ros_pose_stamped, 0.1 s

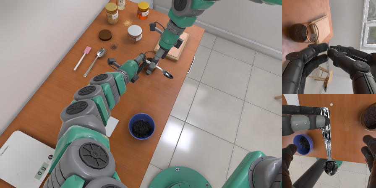R 647 -206 196, 3 39 -92, 31 -88 -36, 121, tips 0 -69 146, 12 69 147, -12 69 147. L 688 -176 194, 22 -89 -41, -5 -43 90, 0, tips 0 5 145, 12 -9 146, -12 -8 146. Camera 415 132 774, 27 -32 -91, -68 -73 6
right_pose: {position: {x: 0.6468, y: -0.2060, z: 0.1959}, orientation: {x: -0.968, y: -0.153, z: -0.044, w: 0.195}}
right_gripper: {position: 0.1210}
right_thumb: {thumb_x: 0.0000, thumb_y: -0.0690, thumb_z: 0.1458}
right_index: {index_x: 0.0115, index_y: 0.0690, index_z: 0.1470}
right_middle: {middle_x: -0.0115, middle_y: 0.0692, middle_z: 0.1471}
left_pose: {position: {x: 0.6880, y: -0.1759, z: 0.1943}, orientation: {x: 0.838, y: 0.037, z: 0.106, w: 0.535}}
left_gripper: {position: 0.0000}
left_thumb: {thumb_x: 0.0000, thumb_y: 0.0049, thumb_z: 0.1449}
left_index: {index_x: 0.0115, index_y: -0.0089, index_z: 0.1462}
left_middle: {middle_x: -0.0115, middle_y: -0.0078, middle_z: 0.1459}

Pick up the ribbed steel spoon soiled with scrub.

right_pose: {position: {x: 0.6445, y: -0.2212, z: 0.2130}, orientation: {x: -0.964, y: -0.161, z: -0.068, w: 0.201}}
right_gripper: {position: 0.1172}
right_thumb: {thumb_x: 0.0000, thumb_y: -0.0680, thumb_z: 0.1458}
right_index: {index_x: 0.0115, index_y: 0.0670, index_z: 0.1470}
right_middle: {middle_x: -0.0115, middle_y: 0.0682, middle_z: 0.1471}
left_pose: {position: {x: 0.6942, y: -0.1779, z: 0.1964}, orientation: {x: 0.835, y: 0.025, z: 0.124, w: 0.535}}
left_thumb: {thumb_x: 0.0000, thumb_y: -0.0231, thumb_z: 0.1258}
left_index: {index_x: 0.0115, index_y: 0.0160, index_z: 0.1323}
left_middle: {middle_x: -0.0115, middle_y: 0.0152, middle_z: 0.1335}
